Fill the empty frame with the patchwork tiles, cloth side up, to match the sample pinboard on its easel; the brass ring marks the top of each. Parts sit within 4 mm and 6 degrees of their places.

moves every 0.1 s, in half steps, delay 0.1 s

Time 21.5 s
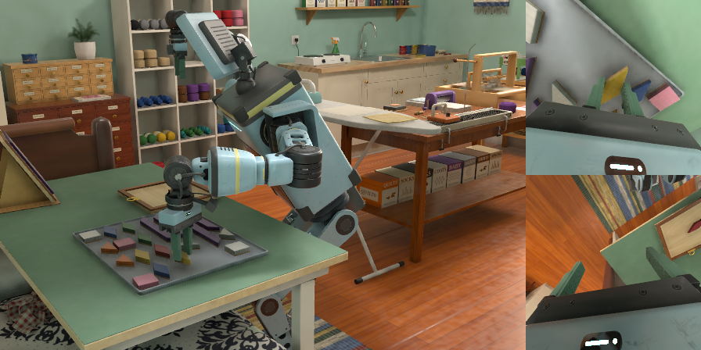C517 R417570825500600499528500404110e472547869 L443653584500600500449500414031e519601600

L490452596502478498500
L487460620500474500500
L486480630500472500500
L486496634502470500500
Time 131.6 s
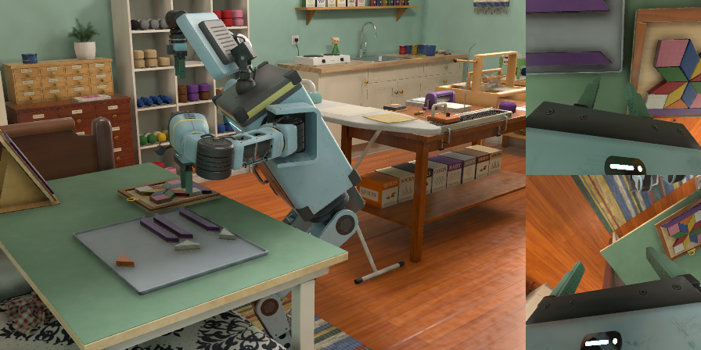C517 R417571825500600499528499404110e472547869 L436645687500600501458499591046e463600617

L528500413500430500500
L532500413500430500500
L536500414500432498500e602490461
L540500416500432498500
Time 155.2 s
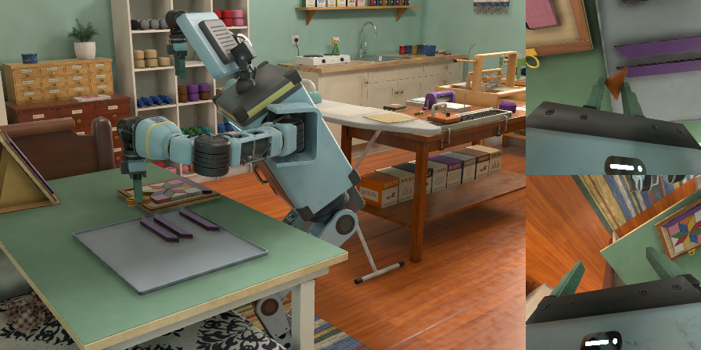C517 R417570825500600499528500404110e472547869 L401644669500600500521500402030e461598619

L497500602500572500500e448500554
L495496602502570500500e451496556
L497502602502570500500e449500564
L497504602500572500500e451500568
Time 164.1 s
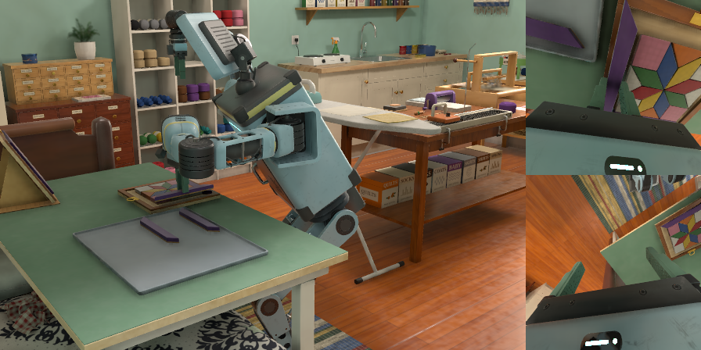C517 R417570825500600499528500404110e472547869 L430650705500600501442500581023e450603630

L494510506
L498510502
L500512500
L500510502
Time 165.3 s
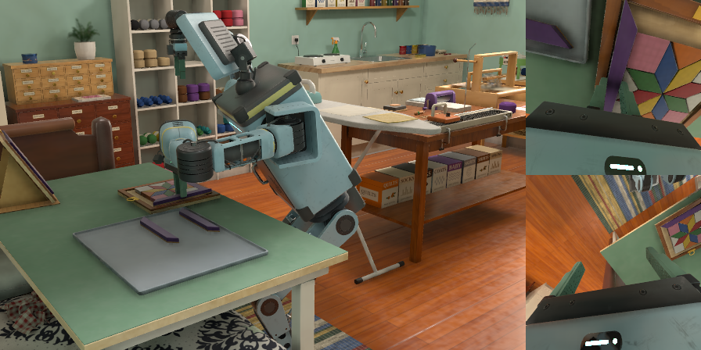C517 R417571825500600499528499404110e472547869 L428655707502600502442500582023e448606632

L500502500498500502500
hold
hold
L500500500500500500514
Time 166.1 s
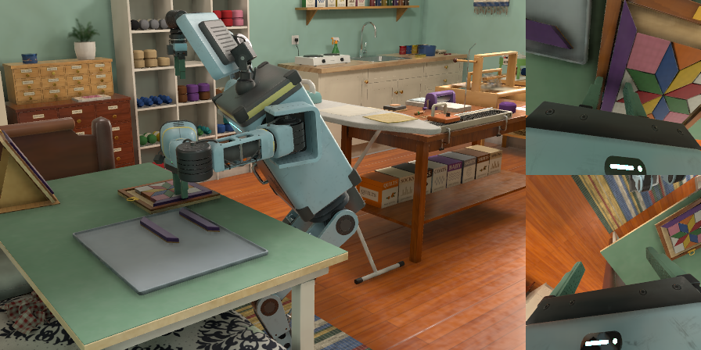C517 R417571826500600499528499404110e472547869 L428655707500600500442500582037e448606632

L500484500
L500470498500498500500
L505468488500488500500
L509472474500474500500
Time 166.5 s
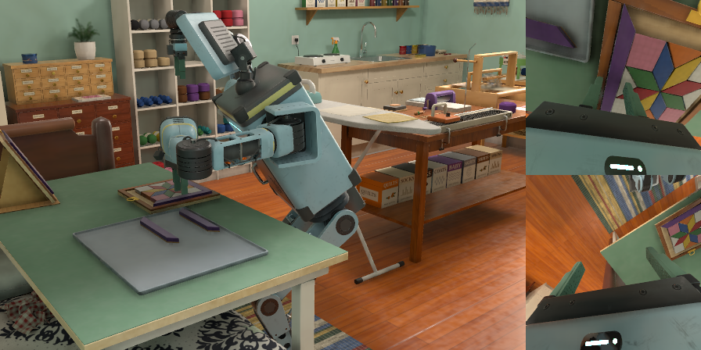C517 R417571826500600499528499404110e472547869 L428651706500600500441500581037e448604632

L516472457500458500500
L521470441500444500500e544476452
L523478435500436500500
L525492437500436500500
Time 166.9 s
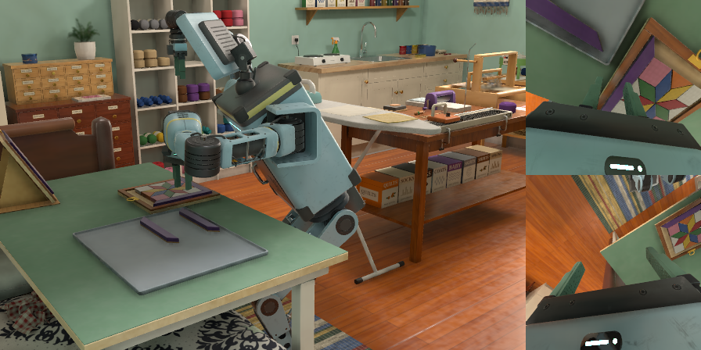C517 R417570825500600499528499404110e472547869 L432645696500600501417500556037e455600625

L525500437500436498500
L523502437500436498500
L523502435500436500500
L523504435500438500500
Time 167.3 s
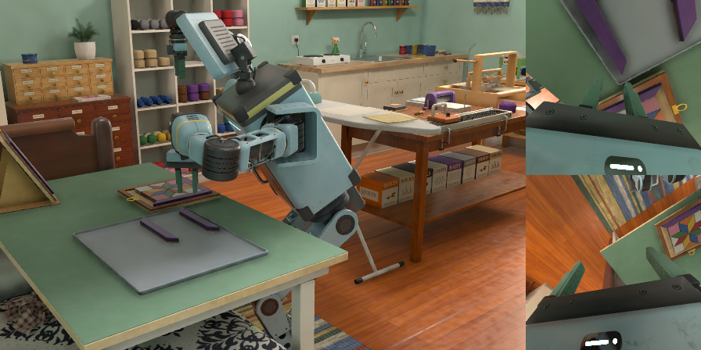C517 R417571826500600499528499404110e472547869 L436645684500600501401500517037e467600614

L523514437500438500500
L523524439498438500500e570504467
L521528441498440498500e565504473
L518524449500448498500e561504479
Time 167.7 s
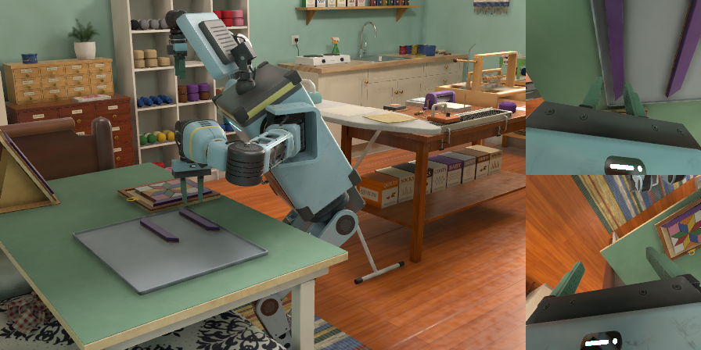C517 R417571825500600499528499404110e472547869 L442648669500600500407500465037e483601606

L514518463500462500500
L509512476500478500500
L505506488500490500500
hold
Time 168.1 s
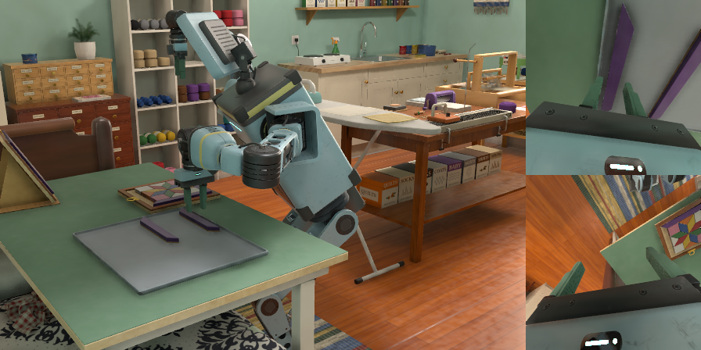C517 R417571825500600499528499404110e472547869 L445652662500600501418501443037e493602602

hold
hold
L500516500
L500530500
L500532500
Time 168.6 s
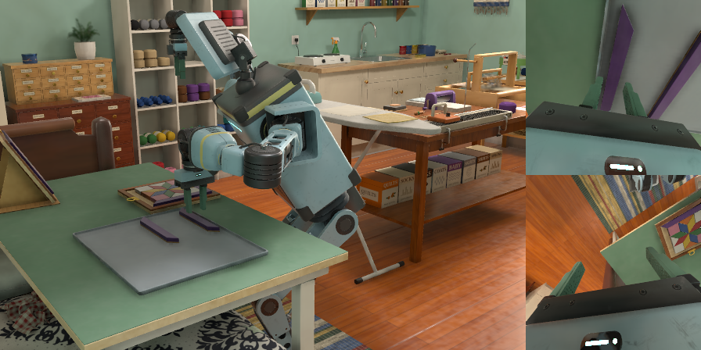C517 R417571826500600499528499404110e472547869 L444653662500600501418500442037e494602602

L500524500
L500514502
hold
hold
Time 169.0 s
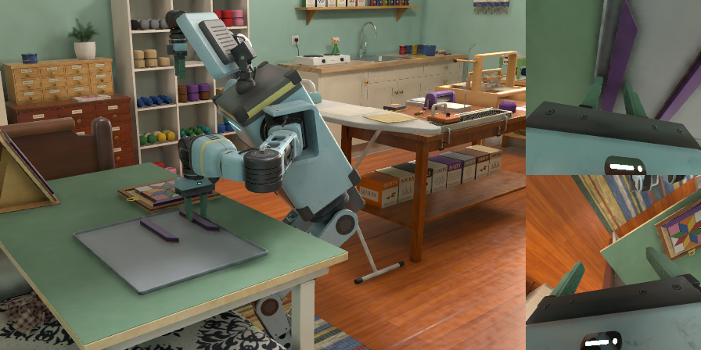C517 R417571825500600499528499404110e472547869 L445658662500600501418501442037e494604602

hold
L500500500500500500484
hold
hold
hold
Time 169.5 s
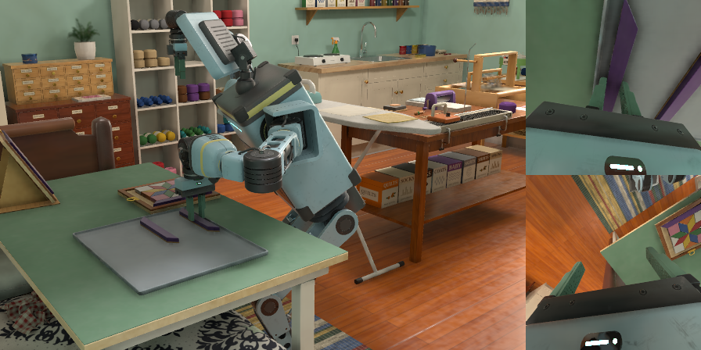C517 R417571826500600499528500404110e472547869 L444658662500600501418500442025e494604602

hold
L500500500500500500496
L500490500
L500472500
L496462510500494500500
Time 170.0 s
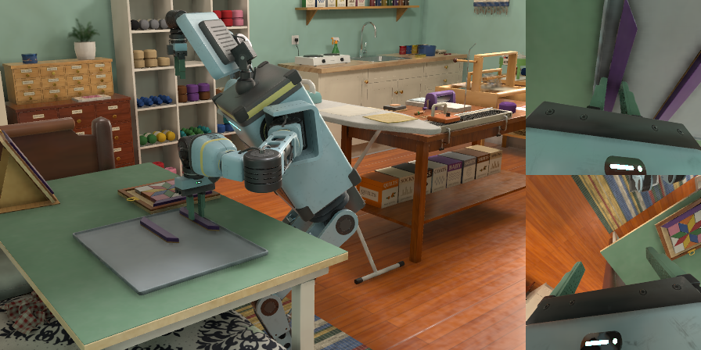C517 R417571825500600499528500404110e472547869 L445657662500600501418501442023e494604602

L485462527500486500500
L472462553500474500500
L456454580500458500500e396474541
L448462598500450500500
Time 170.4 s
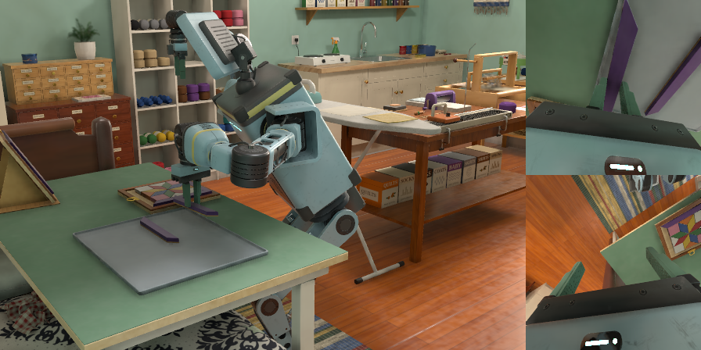C517 R417570825500600499528500404110e472547869 L440648670500600501428500431024e486602605

L443482608500446500500
L443496612500444500500
L441500611502442500500e398490592
L441500609502442502500
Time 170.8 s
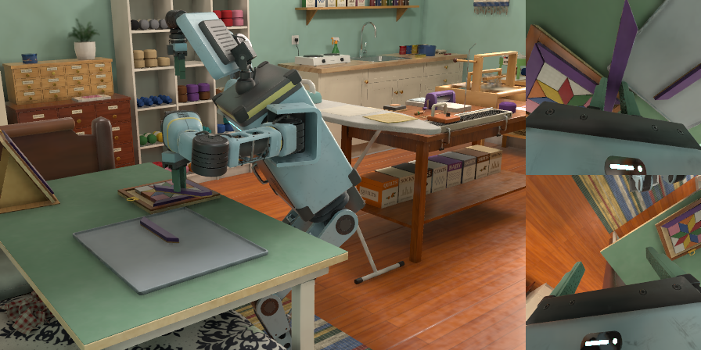C517 R417571825500600500528500404110e472547869 L428644693501600500461500408023e460598620

L441500609500442502500
L441500609500442502500
L441502609502444502500
L441502611502444502500e451492608
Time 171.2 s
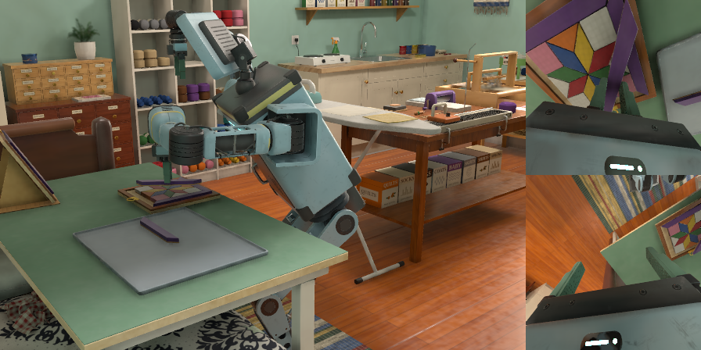C517 R417571826500600500528500404110e472547869 L415644717501600499503499400023e442596641

L441500609502442502500e459488614
L443508604502446502500e469498609
L448524594502450502500e477510603
L457530574500460502500e488516582
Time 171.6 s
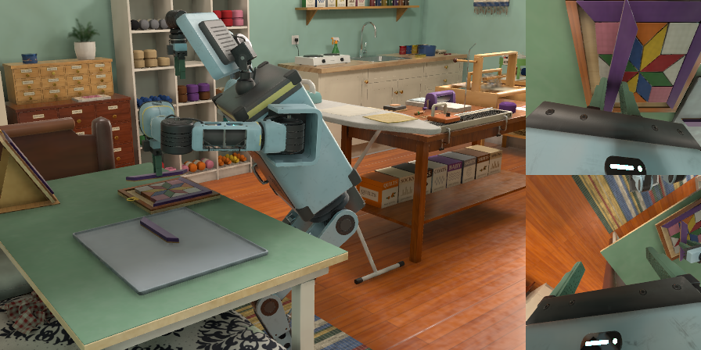C517 R417571826500600500528500404110e472547869 L403646740501600500543500410023e433595665

L470524549500474502500e496510554
L483514525502486502500
L492506508
hold
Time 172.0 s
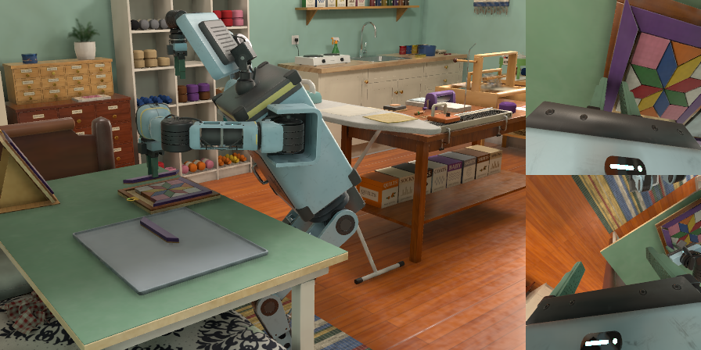C517 R417571826500600499528500404110e472547869 L398650749500600500558500418023e431597679

L500502498500500500500
hold
L500502494
L505504486
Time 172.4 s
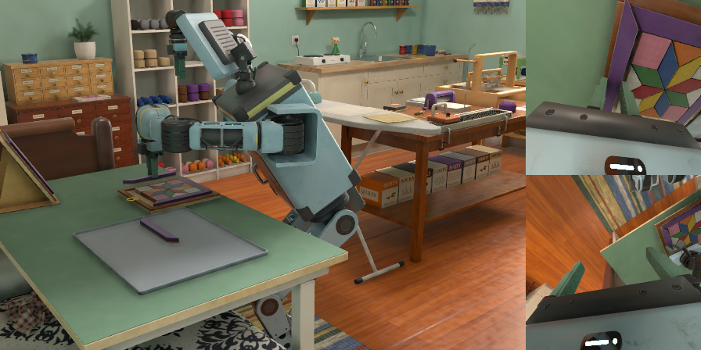C517 R417571826500600499528499404110e472547869 L398650749500600500558500418023e431597679

L505508484
L502510492
L500510498
L500512500
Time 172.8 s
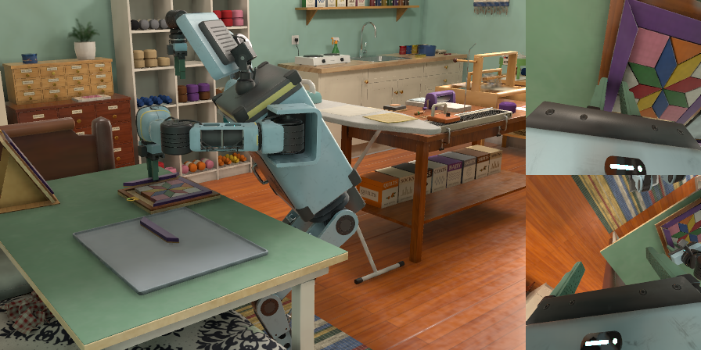C517 R417571825500600499528499404110e472547869 L398652747500600500558500418023e431598677

L502510500
L504506498
L504504498498500502500
L502506498498500504500
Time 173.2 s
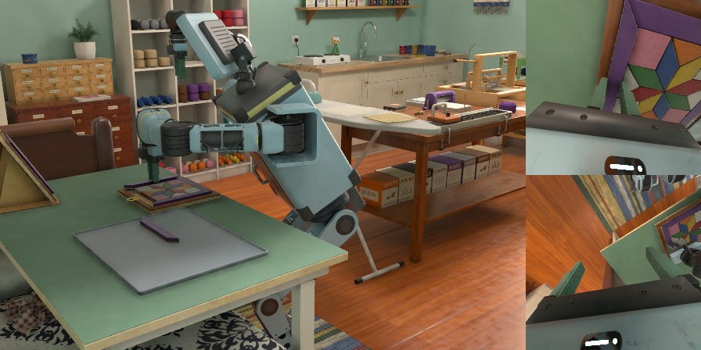C517 R417571826500600499528499404110e472547869 L399654747500600500558500418023e431599676

L502504500498500504500
L502502502
L504502502500500498500
L502504500502500496500
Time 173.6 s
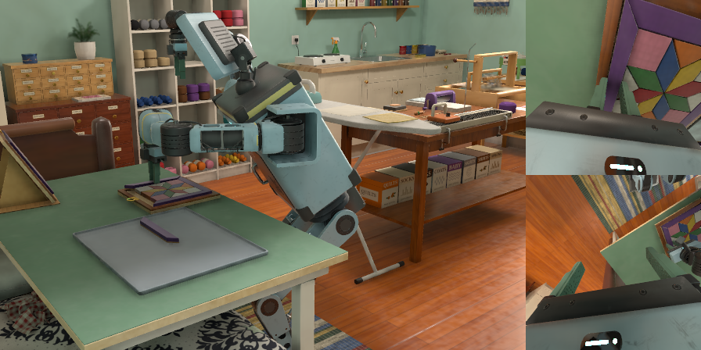C517 R417571826500600499528499404110e472547869 L399655747498600499558500418023e431599676

L500504500502500496500
L500502500502500498500
hold
hold
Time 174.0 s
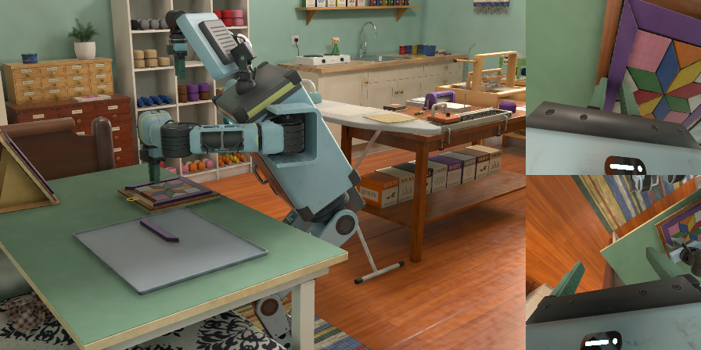C517 R417571826500600499528499404110e472547869 L400655747500600500558500419023e431600676

hold
L500500500500500500514
hold
hold
hold
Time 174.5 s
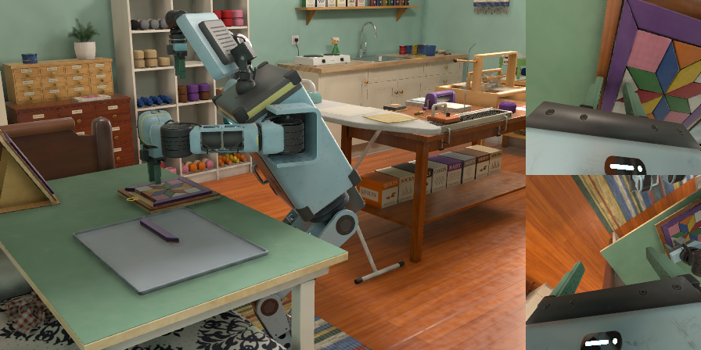C517 R417571826500600499528500404110e472547869 L400655747500600500558500419037e431600676

L500492500
L500476500
L503464488500494500500
L505462468500486500500
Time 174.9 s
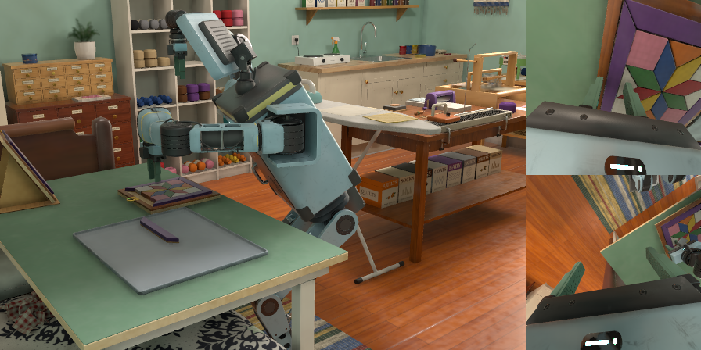C517 R417571826500600499528499404110e472547869 L400652747500600500558500419037e431599676

L509466436500472500500e509478440
L514472401500458500500e520480403
L519482379500448500500e531490383
L522492371500444498500e541496382
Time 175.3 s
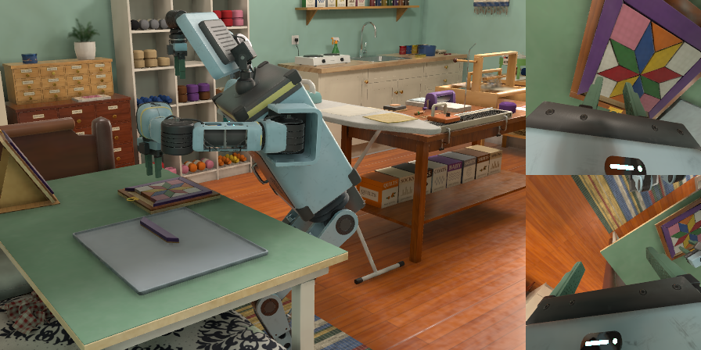C517 R417571826500600499528499404110e472547869 L402646734499600500573501432037e433595663

L522498369500444498500
L522500369500444498500
L524502369500444498500
L522502369500442500500
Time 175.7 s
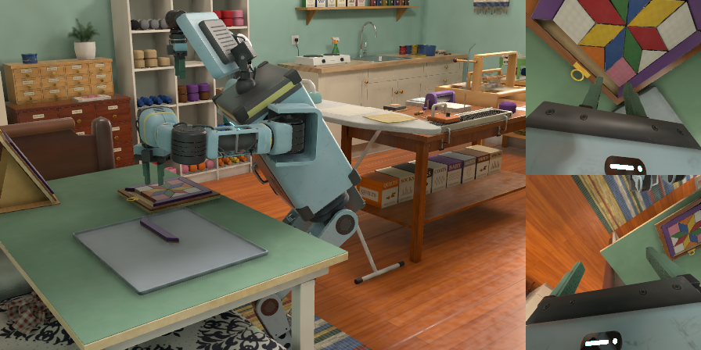C517 R417571826500600499528499404110e472547869 L407645702500600501596500472037e444595638

L522500369498442500500e580498412
L522500371498444498500e582494424
L522500371500444498500e587498430
L522504369500444500500
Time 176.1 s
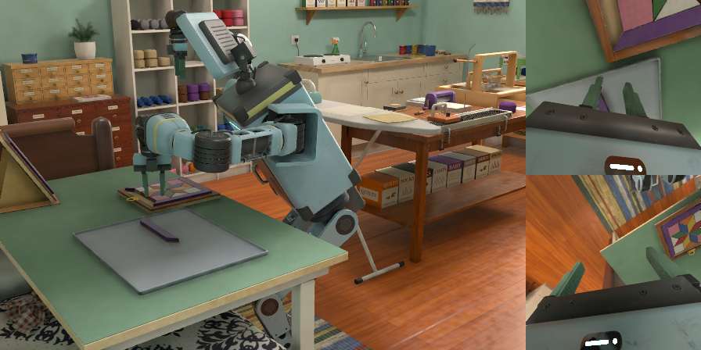C517 R417570826500600499528499404110e472547869 L412645674500600500599500515037e461596619

L522516377498448500500
L519530391498454500500
L514536413500462500500
L509528440500474500500
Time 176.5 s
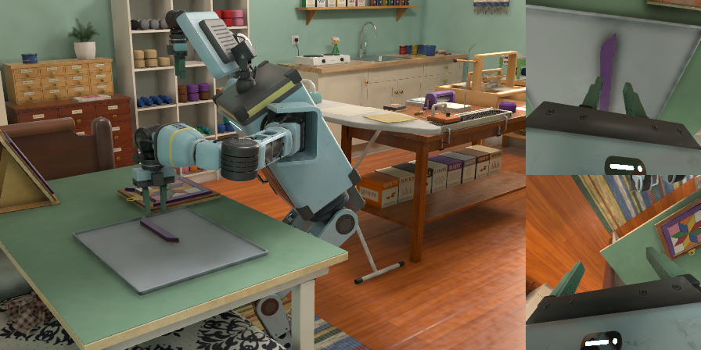C517 R417571825500600499528499404110e472547869 L417649649500600500587500550037e480598607

L504516466498486500500
L501506488
hold
L500500500500500500500
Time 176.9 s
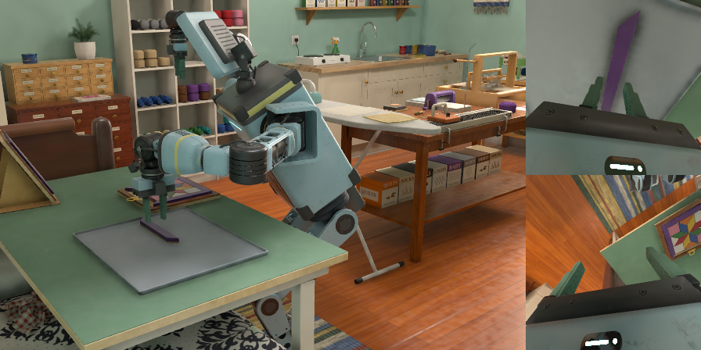C517 R417571826500600499528499404110e472547869 L417652643500600500581500558037e485600605

hold
L500508500
L500522500
L500530500
L500530500
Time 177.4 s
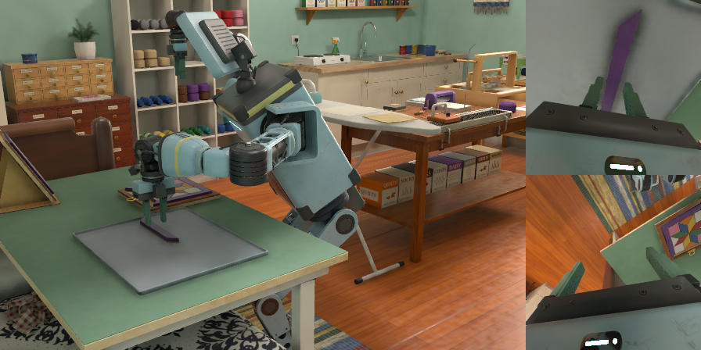C517 R417571826500600499528499404110e472547869 L417655643500600500581500558037e485601605

L500520500e502500498
hold
hold
hold
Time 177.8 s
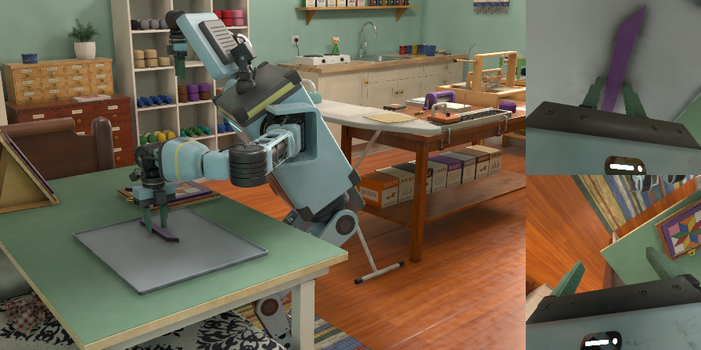C517 R417571826500600499528500404110e472547869 L417659643500600500581500558037e485602605

hold
L500500500500500498484
hold
L500500500500500500500
hold
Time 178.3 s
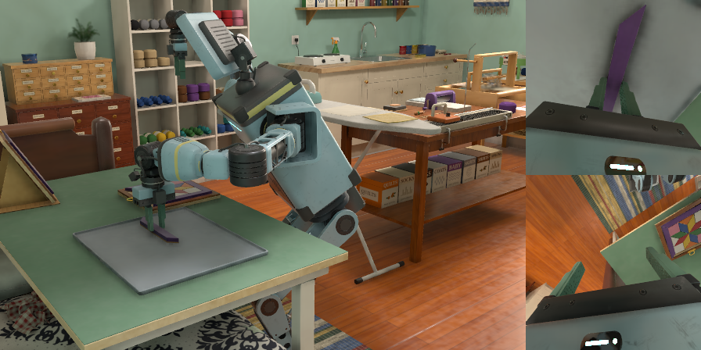C517 R417571826500600499528500404110e472547869 L417659643500600500581500558024e485601605

hold
L500500500500500500497
L500492500
L500474500
L498464506500508500500
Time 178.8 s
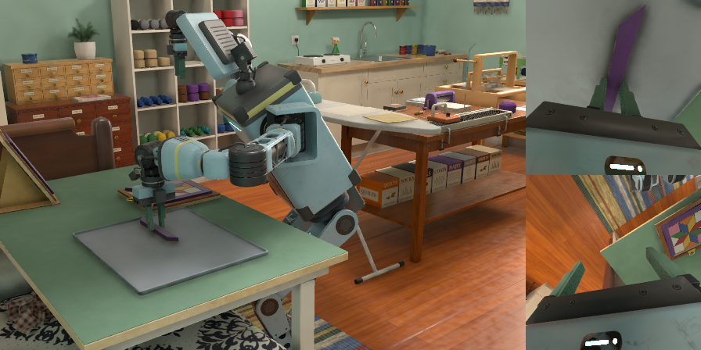C517 R417571825500600499528500404110e472547869 L417657643500600500581500558023e485601605

L495470516500520500500
L491474532500538500500
L484468545500558500500
L482464553500568500500
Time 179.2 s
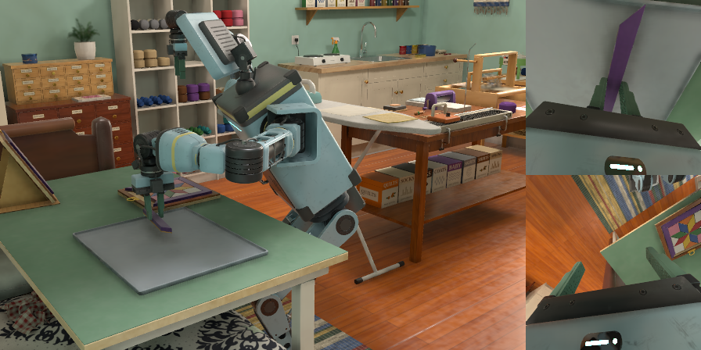C517 R417571825500600499528500404110e472547869 L416650647500600500592500540023e482599606

L481468557500572500500e457482522
L481480557500572500500e459484522
L480492555500572500500
L482500555500572498500
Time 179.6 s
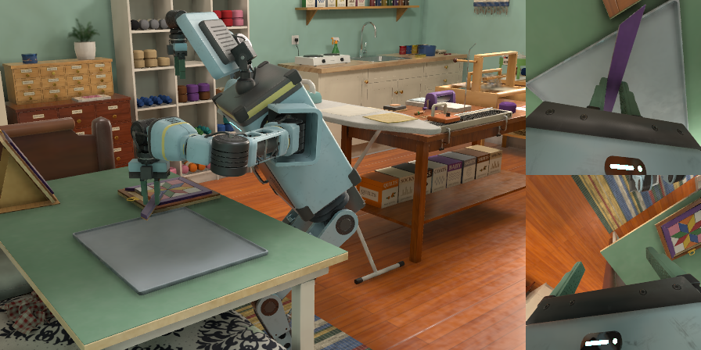C517 R417571826500600499528500404110e472547869 L412645659500600500599500487023e473596611

L482500555500572500500
L481500557502572500500
L480500555502572500500e459498532
L480500555500572500500e461494532
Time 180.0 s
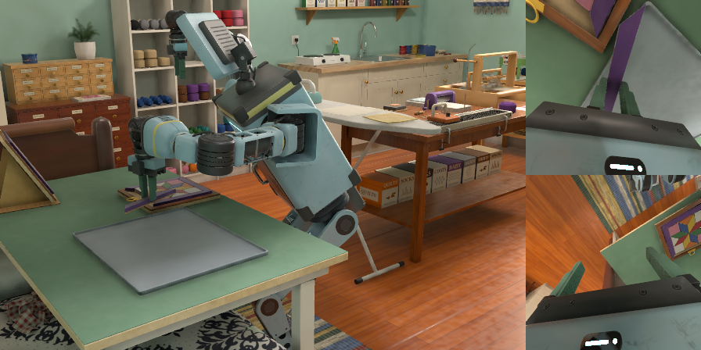C517 R417571826500600499528500404110e472547869 L408645671500600501578500438023e464597617

L482500555500572500500e458496538
L482500555500572500500e462502536
L482500555500572500500e464500536
L482502555500572500500e462500542
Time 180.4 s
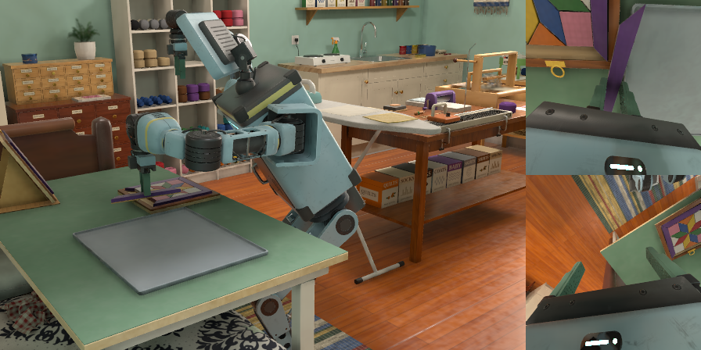C517 R417570826500600499528500404110e472547869 L403645683500600500535500406023e455596624

L481498557500572502500e464502542
L481500557500574502500e468500541
L482502555500574500500e466500547
L480502555500572500500e470500545
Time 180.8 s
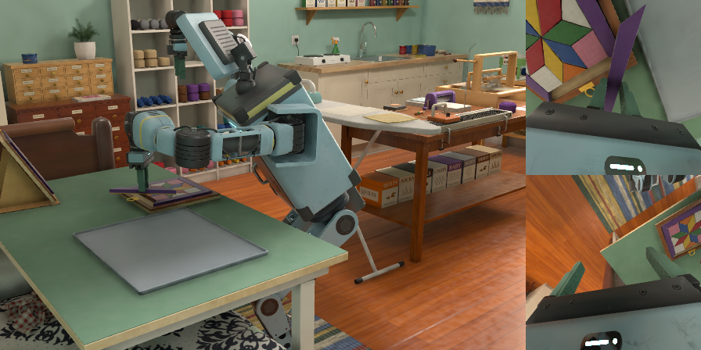C517 R417571826500600499528500404110e472547869 L399645695500600500481500402023e447596633

L482514555500572500500e472506545
L482520551500568500500
L484522547500562500500
L486518539500552500500
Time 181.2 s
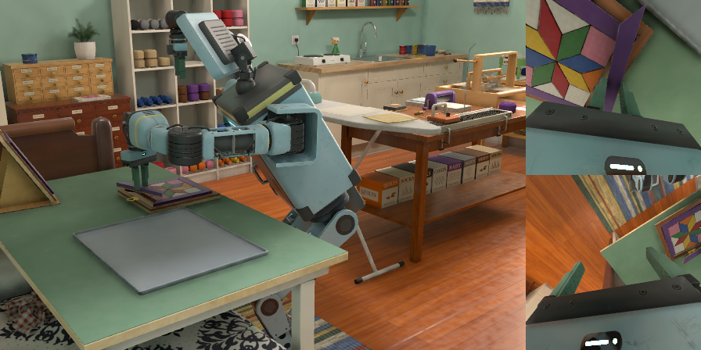C517 R417570826500600499528500404110e472547869 L396647706500600500439500421023e441597643

L491514528500536502500
L495508514500520502500
L498502504
hold
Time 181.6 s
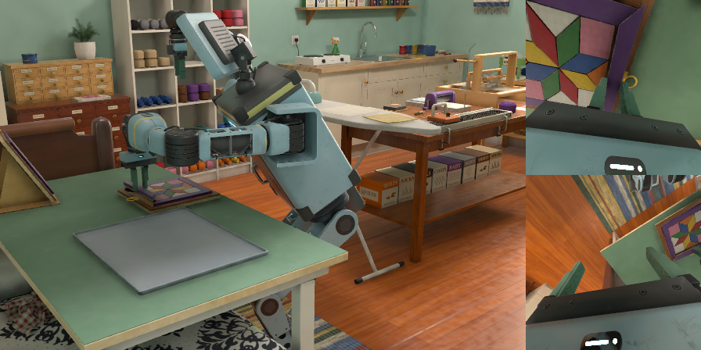C517 R417571826500600499528500404110e472547869 L393650712500600500419500442023e438599649

hold
L498506502
L498514502
L498518502
L500514500
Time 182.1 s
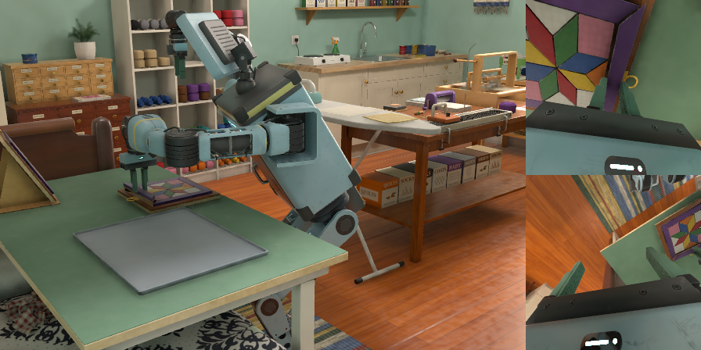C517 R417571826500600499528499404110e472547869 L393652712500600500419500442023e438600649

L504508502502502500500
L508504504
L506504502504500502500
L502506500
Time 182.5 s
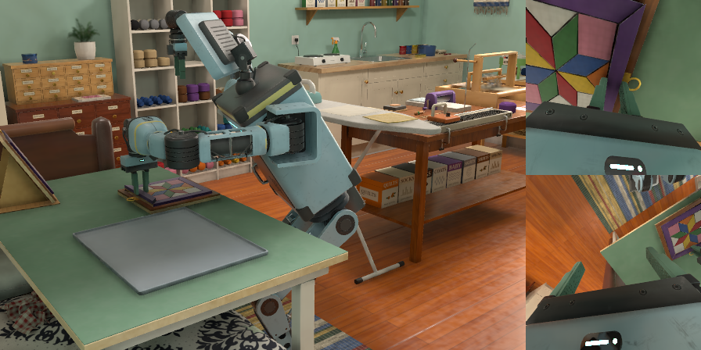C517 R417571826500600499528499404110e472547869 L394654713499600501418500442023e438602649

hold
L502502498
L502502498498500498500
L502504498496500498500
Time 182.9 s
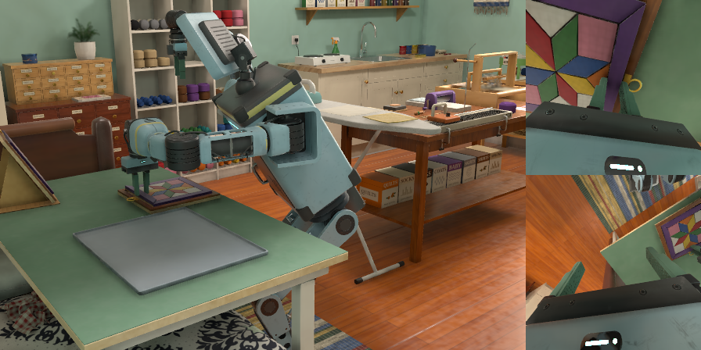C517 R417571826500600499528499404110e472547869 L394655713499600502419500442023e439602648

L500504500
hold
hold
hold
L500500500500500500522
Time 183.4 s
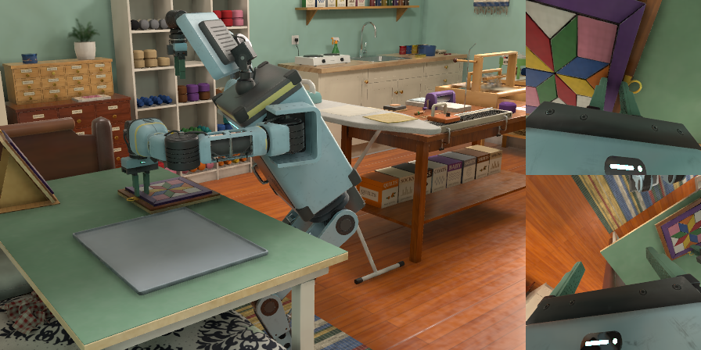C517 R417571825500600499528500404110e472547869 L394655712500600500418500442023e438602649

hold
hold
hold
hold
